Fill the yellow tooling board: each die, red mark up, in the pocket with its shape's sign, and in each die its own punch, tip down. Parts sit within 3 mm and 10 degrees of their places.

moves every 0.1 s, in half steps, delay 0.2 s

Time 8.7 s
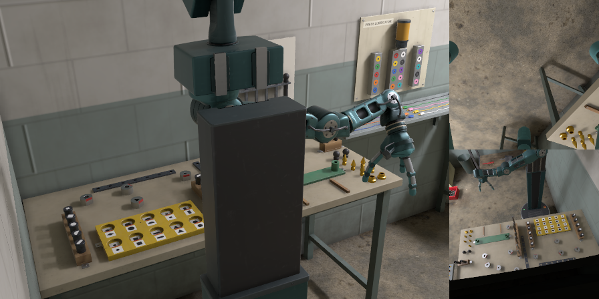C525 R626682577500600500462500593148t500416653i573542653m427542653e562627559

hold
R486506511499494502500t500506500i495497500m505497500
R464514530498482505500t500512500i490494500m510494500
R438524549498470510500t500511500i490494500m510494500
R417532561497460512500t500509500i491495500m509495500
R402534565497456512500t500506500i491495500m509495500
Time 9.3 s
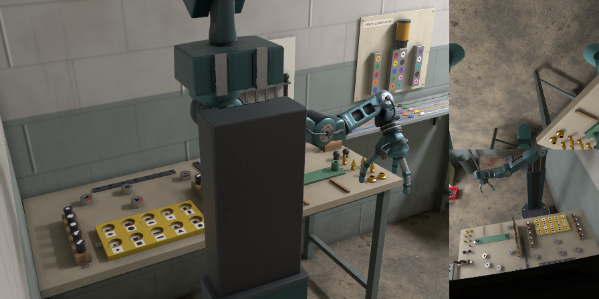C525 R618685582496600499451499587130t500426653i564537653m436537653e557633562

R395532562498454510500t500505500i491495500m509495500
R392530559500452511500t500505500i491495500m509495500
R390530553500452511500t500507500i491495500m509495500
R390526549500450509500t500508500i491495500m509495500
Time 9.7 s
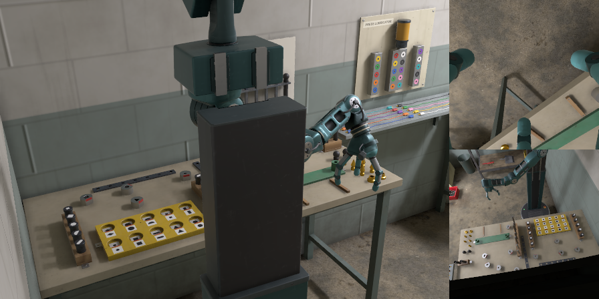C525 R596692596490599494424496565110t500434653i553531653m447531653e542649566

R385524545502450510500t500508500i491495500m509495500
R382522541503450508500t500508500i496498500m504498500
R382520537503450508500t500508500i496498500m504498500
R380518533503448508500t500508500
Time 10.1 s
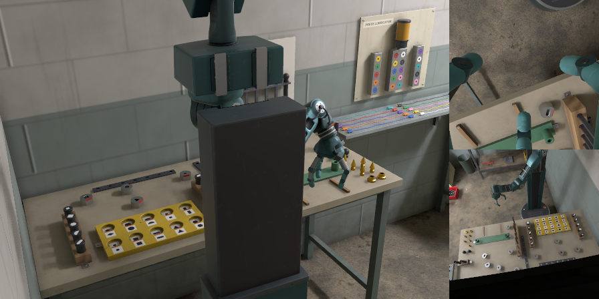C525 R570697606487599490406491532088t500443653i544525653m456525653e526661566

R379516529503448508500t500500499i493496499m507496499
R379516524503448508500t500510498i483490496m517490496
R378514522502446510500t500502500i498499500m502499500
R376512521502446510500i505503501m495503501
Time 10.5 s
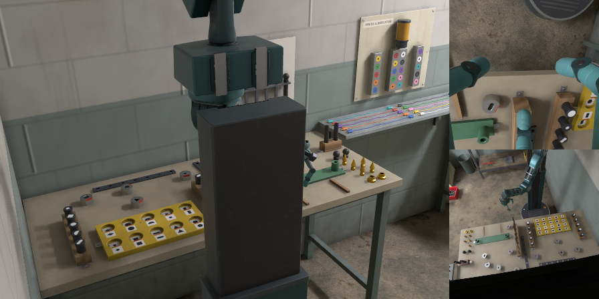C525 R540701613486598486402485487066t500453652i533519651m467519651e511669564

R377510519504446511500t500498501
R381506516504446511500
R384504518502448510500
R402502517502456510500
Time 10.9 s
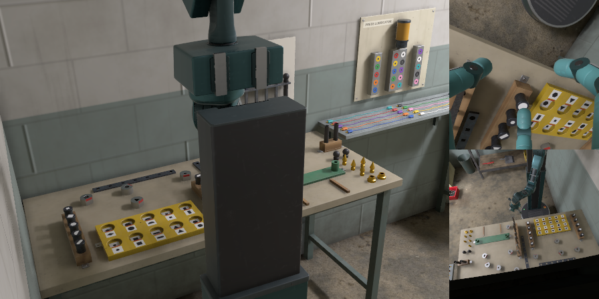C525 R517703616487598483415480452078t500452653i541524653m459524653e500674560

R425502514500464509500
R456500511499478506500
R484500506501492503500
hold
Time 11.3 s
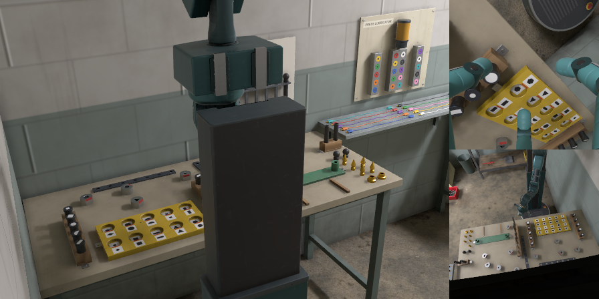C525 R500704619487597479432476431079t500452653i541524653m459524653e494674561

hold
R504500500
R523506497502508501500
R548512496502516501500
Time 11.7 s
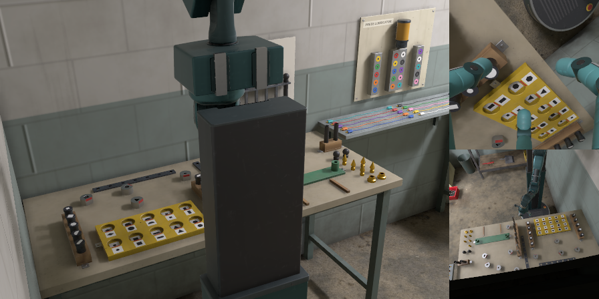C525 R500704619486597480432476431079t500452653i541524653m459524653e494674561

R577518495502524501500
R596522497502530501500
R599520505499530502500
R590516515497528501500
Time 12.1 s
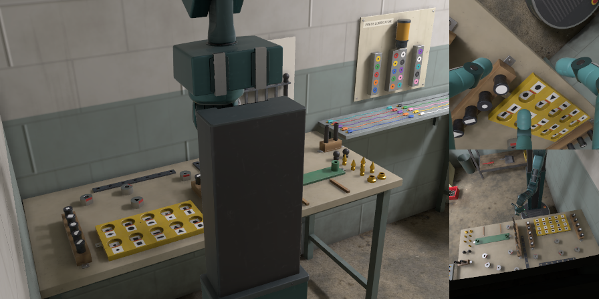C525 R518708619481597484420476445079t500452653i541524653m459524653e500674559

R572512521497522501500
R550508521497514503500
R525504513497506501500
R507500503
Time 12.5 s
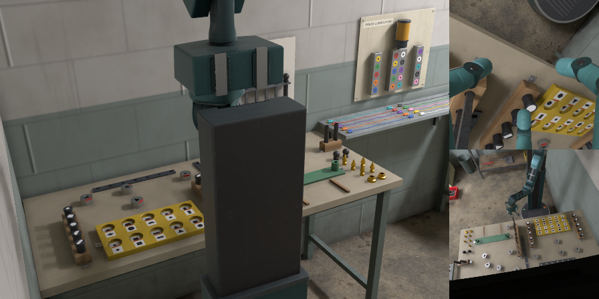C525 R531710623477596484414473457079t500452653i541524653m459524653e508669565

hold
hold
hold
hold
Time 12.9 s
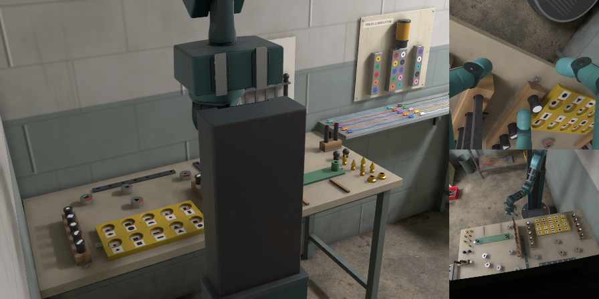C525 R532710623477596484414473458079t500452653i541524653m459524653e509669565

B500500496
B500500484
B500500468
R503500499 B500500452
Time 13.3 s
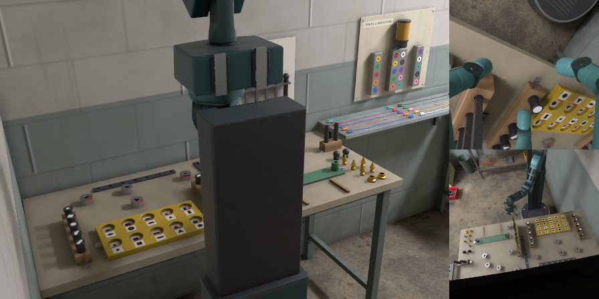C525 R534710623477596484413473459079t500452653i541524653m459524653e510669565

B500500441
B500500434
R502500499 B500500433
B500500435
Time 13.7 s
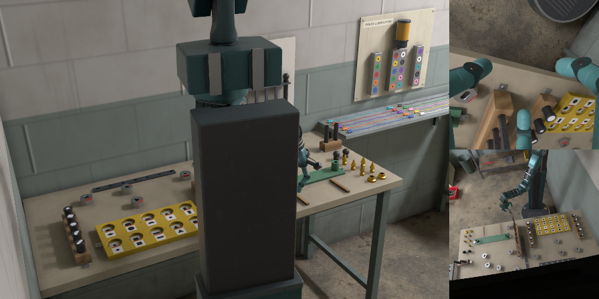C525 R554710615475596488407473474079t500452653i541524653m459524653e521669562

B500500442
B500500453
R498500502 B500500468
B500500484
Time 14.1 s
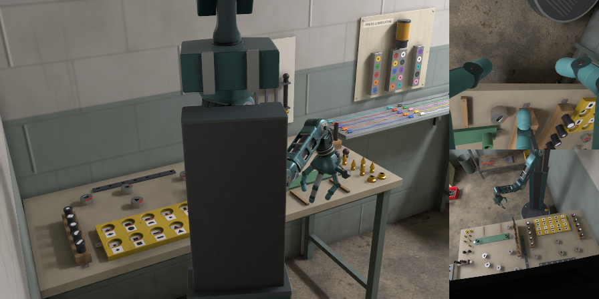C525 R574710603473596493404473491079t500452653i541524653m459524653e532669558

R496500502 B505500492
B516500485
B530499469
B542498455
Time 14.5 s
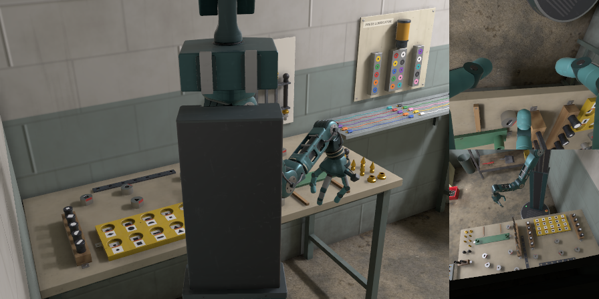C525 R579710602473596495404473496079t500452653i541524653m459524653e534669559

B552498446
R504504506 B558497440
B560496436
B558497438
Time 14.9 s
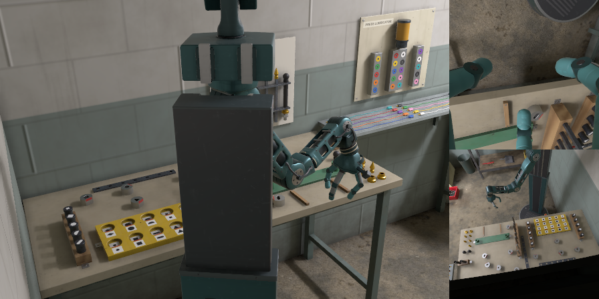C525 R596710610473596499404473511079t500452653i541524653m459524653e545669574

B553497446
B544498454
B532499466
B519499481
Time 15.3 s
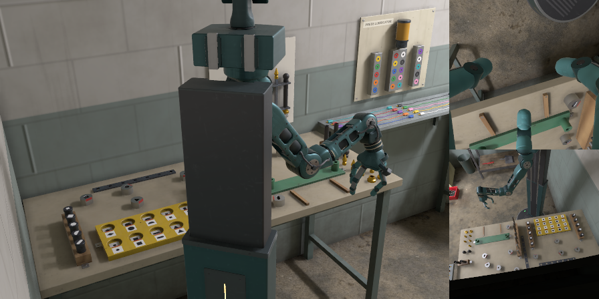C525 R616711616473596503408473527079t500452653i541524653m459524653e560669588

R496496495 B508499495
B508499510
B517500524
R499500504 B529500539
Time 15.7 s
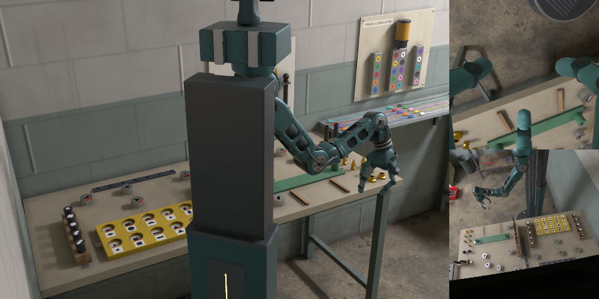C525 R619710619473596504408473529079t500452653i541524653m459524653e563669593

R503506514 B540501551
R503506516 B548502561
B554503569
R496498501 B558504574
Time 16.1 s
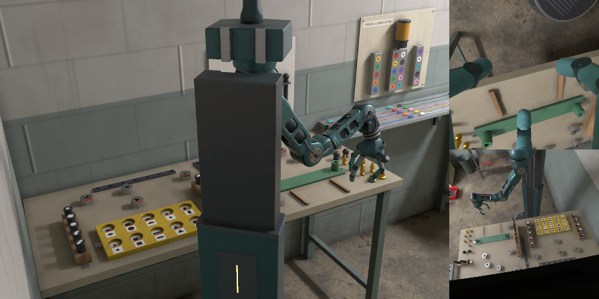C525 R613711654472596500405473514079t500452653i541524653m459524653e562669615

B560504577
B559504576
B556504572
B552504566
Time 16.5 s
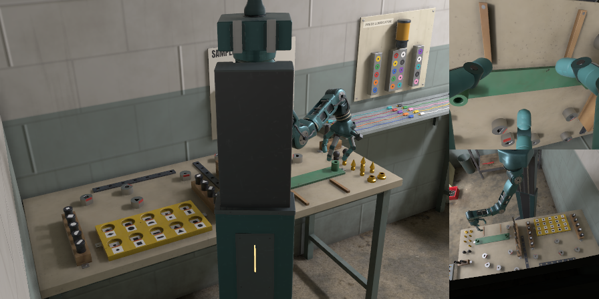C525 R594710699473596493404473492079t500452653i541524653m459524653e553669650

B546503557
B538503546
B528502534
B517501519
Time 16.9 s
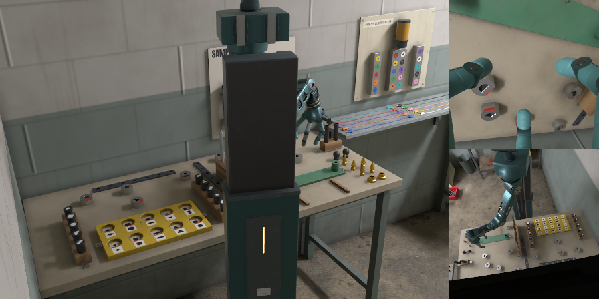C525 R574711730475596489407473476079t500452653i541524653m459524653e541669676

R504498493
R506498493
hold
hold
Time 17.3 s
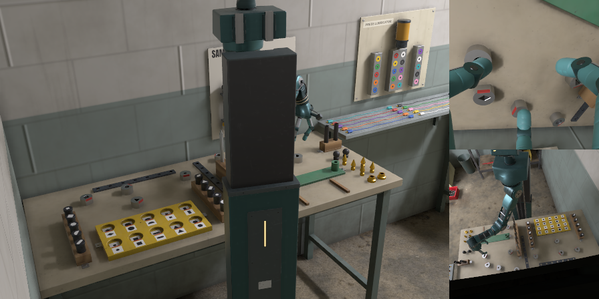C525 R572710733475596488407473475079t500452653i541524653m459524653e538669680

hold
hold
R500504502
R500512498e500514500
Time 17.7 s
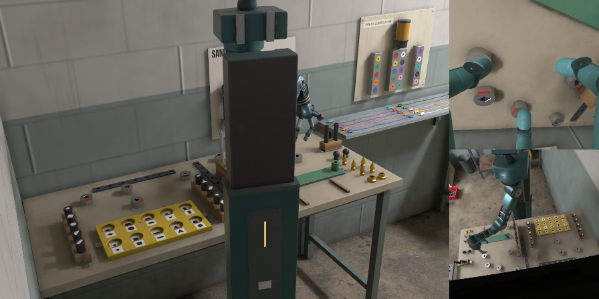C525 R572710733475596489407473475079t500452653i541524653m459524653e538669680

R501518496e500522500
R500514498e500516500
hold
hold
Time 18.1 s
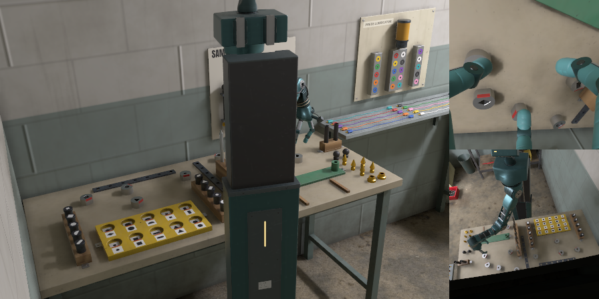C525 R572713732475596489407473475079t500452653i541524653m459524653e538672680

hold
hold
R512510526502504492500
R526526556503508480500
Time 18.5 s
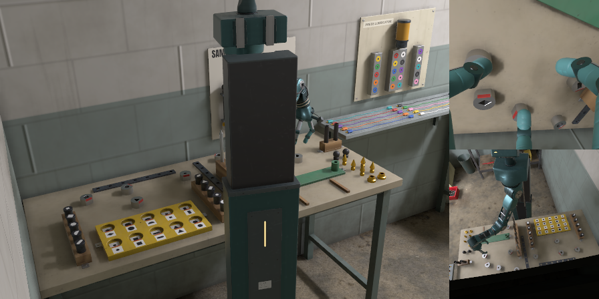C525 R572713733475596489407473475079t500452653i541524653m459524653e538672680

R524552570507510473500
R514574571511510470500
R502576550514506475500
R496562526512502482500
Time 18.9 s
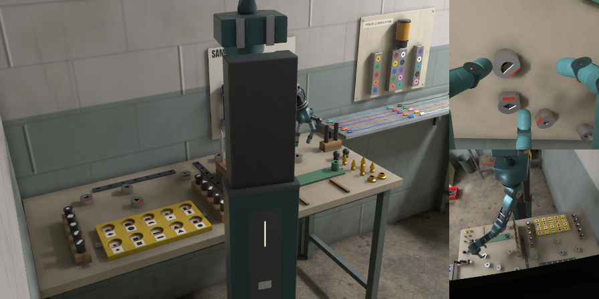C525 R577726748494600495402493481079t500452653i541524653m459524653e537668687

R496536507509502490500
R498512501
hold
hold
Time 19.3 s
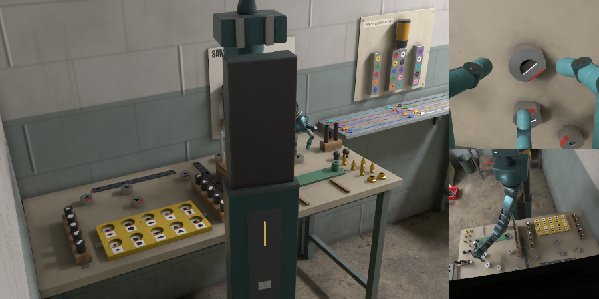C525 R577733750500600500402500481079t500452653i541524653m459524653e534669686

hold
R520496478498506501500
R537492455497512503500
R533498446500512500500
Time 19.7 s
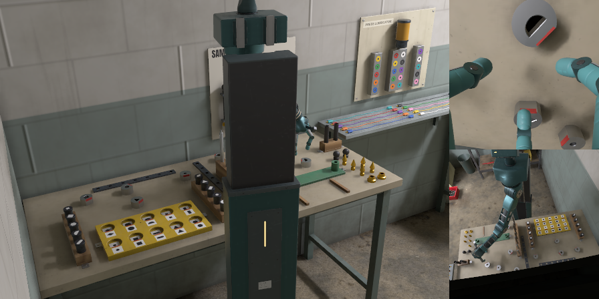C525 R578732748500600500401500483079t500452653i541524653m459524653e535670685

R521506447500508498500
R508506467500504498500
hold
hold
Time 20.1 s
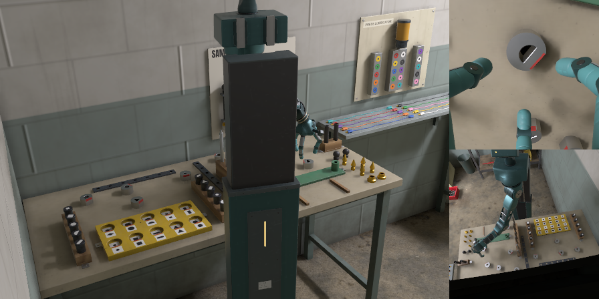C525 R583733738500600500401500489079t500452653i541524653m459524653e535674678

R502500500
R505500497t500503500i497499500m503499500
R510504486t500505500i496497500m504497500
R514510477t500505500
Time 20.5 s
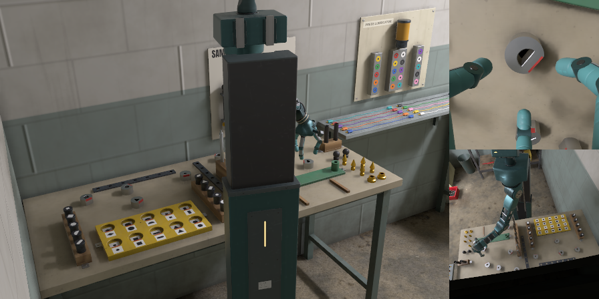C525 R584733738500600500401500490078t500453653i541524653m459524653e535674678

R513512479t500505500i495497500m505497500
R510512484t500505500i495497500m505497500
R506522491t500506500i495497500m505497500
R500530498t500506500i495497500m505497500
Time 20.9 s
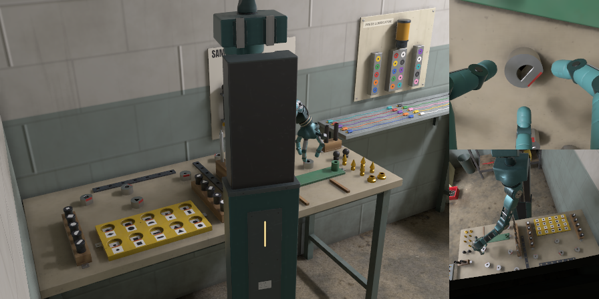C525 R586735734500600500401500490065t500459653i536521653m464521653e536676675

R500528502t500506500i495497500m505497500
R500522500t500506500i495497500m505497500
R500512500t500506500i495497500m505497500
Rt500506500i495497500m505497500
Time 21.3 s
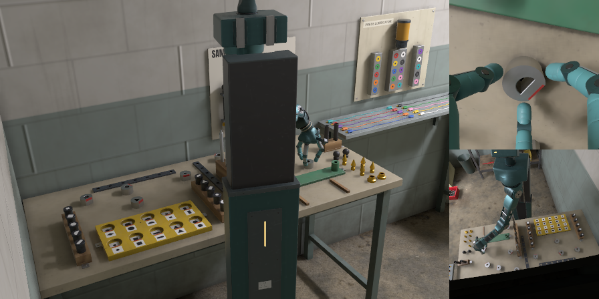C525 R587741733500600500401500490050t500467653i529517653m471517653e536675675

Rt500500499i495497500m505497500
Rt500506498i492496497m508496497
Rt500517494i480489491m520489491
Rt500527489i470483483m530483483
Rt500528487i469482481m532482481
R500496500
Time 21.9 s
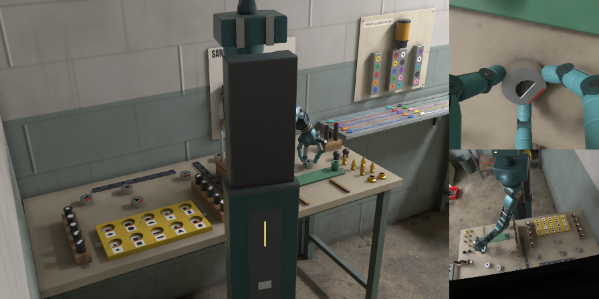C525 R587741733500600500401500490044t500470653i526515652m474515653e536675675

R500488500
R499470506498500500500
R497452514496498499500t500526488
R487422528492494500500
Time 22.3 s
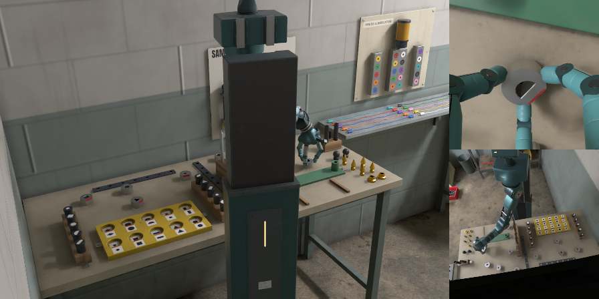C525 R586738734500600499401500489043t500470652i526515652m474515652e536675676

R477400538487492501500
R465388545486488499500
R456386545485486494500
R447384543487484493500
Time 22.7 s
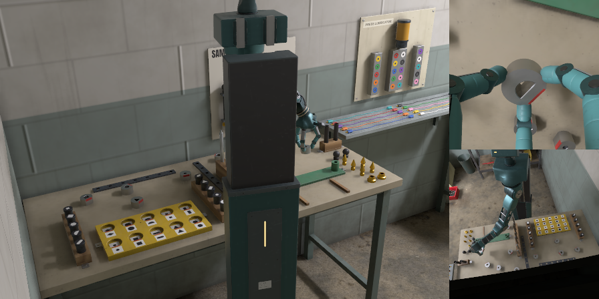C525 R581716742502599490402500482043t500470652i525515652m474515652e536670684

R439384539489484493500
R432388535492484492500
R429390532492484490500
R426392527495482488500
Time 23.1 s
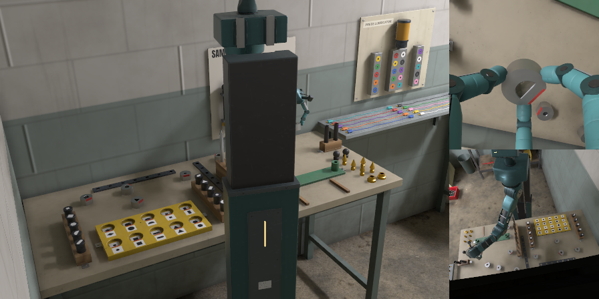C525 R569695750508598484404504472043t500470652i525515652m474515652e530663695

R422394525496480489500
R415396519496480489500
R411400512499480487500
R406408506501478488500
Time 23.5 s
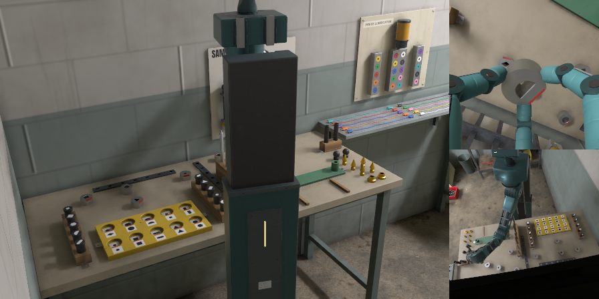C525 R552672755520596483410511458043t500470652i525515652m474515652e520655704

R402414499501478486500
R391424490504476484500
R383440482505472487500
R379460473505470489500
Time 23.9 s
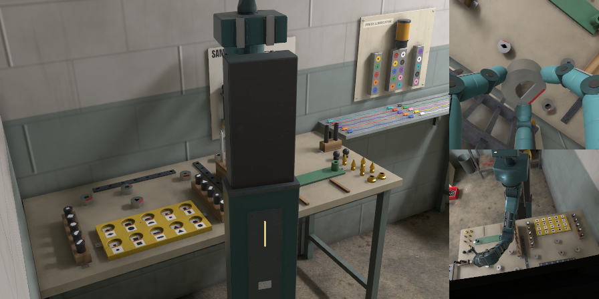C525 R527652755534593490422522441043t500470652i525515652m474515652e504651707

R377480464503470488500
R376504458502470490500m531481481
R380522453501470494500i470482483m531481481
R389538447500470498500m531481481
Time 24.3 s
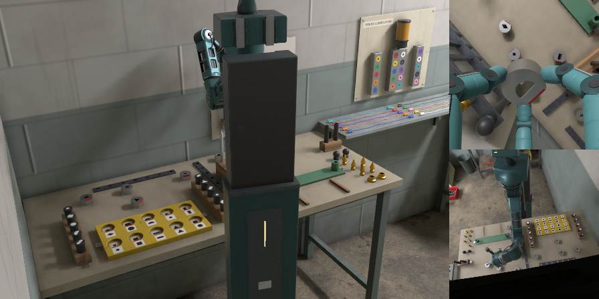C525 R504648748542591501438529428043t500470652i525515652m474515652e485654699

R397550440498470500500m531481481
R404558436496470501500m531481481
R410564431496470501500m531480481
R415566426495472503500m531480481
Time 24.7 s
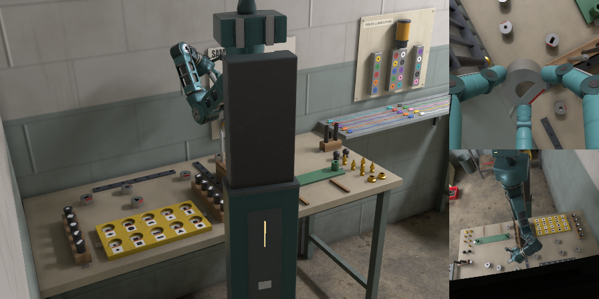C525 R478661734542590511459529414043t500470652i525515652m474515652e475663683

R420568423495472505500m531480481
R423568420494470507500m531480481
R427568417492470506500m531480481
R433566412490472506500m531480481
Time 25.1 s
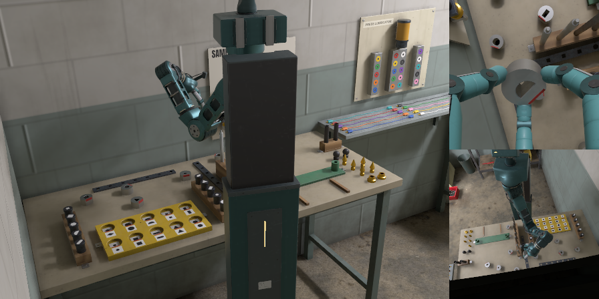C525 R460676717536592517479525406043t500470652i525515652m474515652e474673666

R435566410490472506500m530480481
R438566407490472508500m530480481
R441564404490472508500m530480481
R446562401490470508500i470482483m530480482
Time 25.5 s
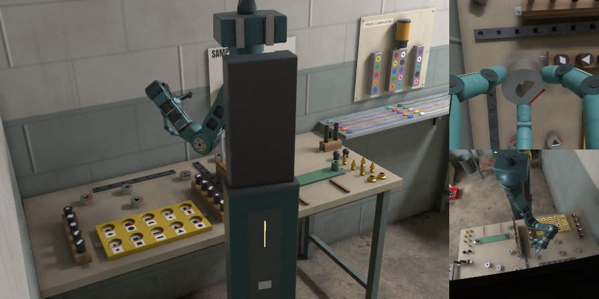C525 R447690700529594517497519402043t500470652i525515652m474515652e478679652

R448562399488470507500i470482483m530480482
R450562398487472509500i470482483m530480482
R452560398487472509500i470482483m530480482
R455560397487472509500i470482483m530480482
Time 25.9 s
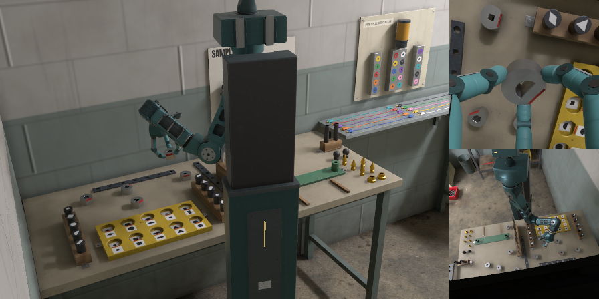C525 R435704677520597515518512402043t500470652i525515652m474515652e483683642

R456560393487472511500i470482483m530480482
R460560392485472511500i470482483m530480482
R464560393485472511500i470482483m530480482
R467560397487474511500i470482483m530480482
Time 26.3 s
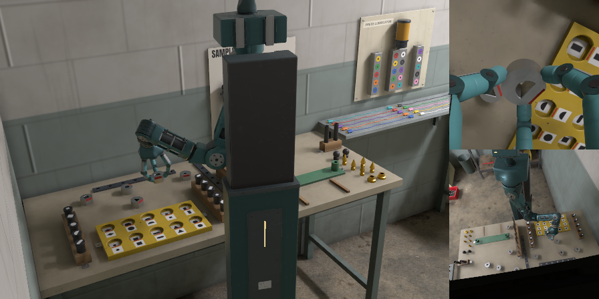C525 R425720651509599508541504409043t500470652i525515652m474515652e488684636

R471560405487478511500i471482483m530480482
R479554425487482509500i471482483m530480482
R485542449492488506500i471482483m530480482
R492522475495494505500i471481483m530480482
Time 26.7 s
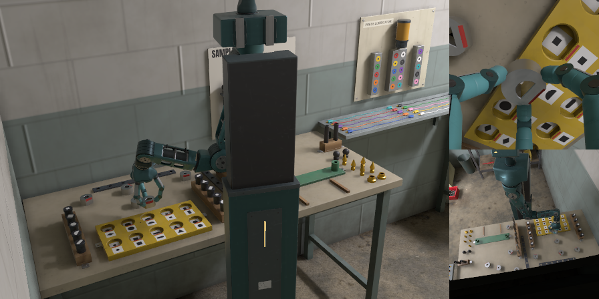C525 R419733632502600501554500416043t500470652i525515652m474515652e491685632

R496504493i471481483m530480481
Ri471481483m530479481
Ri471481483m530479482
Ri471481483m530479482
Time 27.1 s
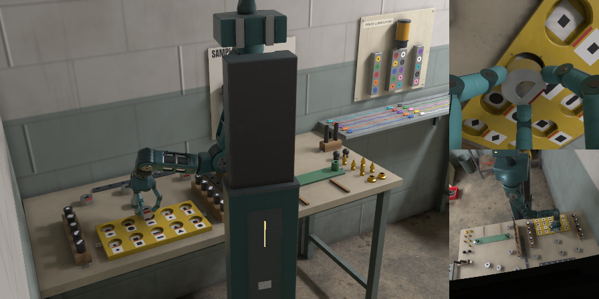C525 R418734630500600499556499417043t500470652i525515652m474515652e491685631

Ri471481483m530479482
R501498502i471481483m530479481
R506500501501502502500i471481483m530479481
R506504501i471481483m530479481
R504510501i471481483m530479481
R502514500i471481483m530479481
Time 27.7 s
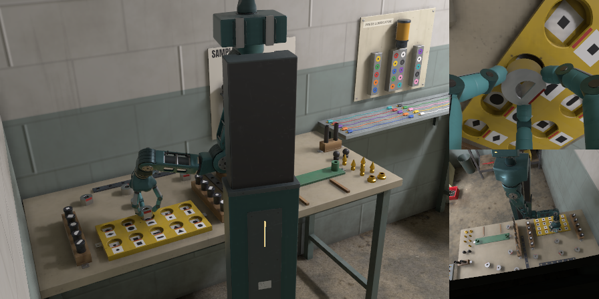C525 R419735630499600500555500417043t500470652i525515652m474515652e492685632

R500516500i471481483m530479481
R500512500i471481483m530479481
Ri470481482m530479481
Ri471481483m530479482
